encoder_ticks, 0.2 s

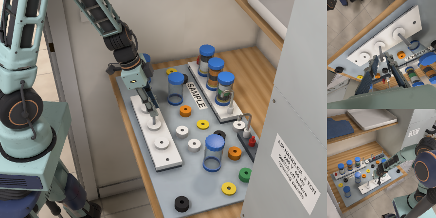R joints -42 16 5 136 -51 21 93, 349 238 128, 34 0 -94, 0 100 0, 26. Torso joints 423. Base. Camera 430 -692 989, -4 73 -68, 100 6 1
1569,2230,2106,3599,1473,2283,3111,26,423,0,0,2048

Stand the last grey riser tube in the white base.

1591,2212,2126,3593,1513,2301,3065,26,423,0,0,2048
